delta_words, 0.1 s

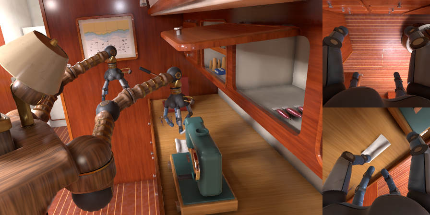R 51 580 1331, 2 100 -1, -100 2 -5, 50, tips 0 -34 179, 115 0 177, 0 35 178, -20 0 179. L -340 470 1640, 0 100 0, 76 0 -65, 195, tips 0 110 179, 110 0 179, 0 -110 179, -110 0 179. Camera 1618, -3 34 94, 100 8 0

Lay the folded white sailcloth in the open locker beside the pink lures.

R right 5 down 6 away 7 tipaway 1 ccw 1 tipleft 1 close 1t500500500m500500500r500500499 L right 0
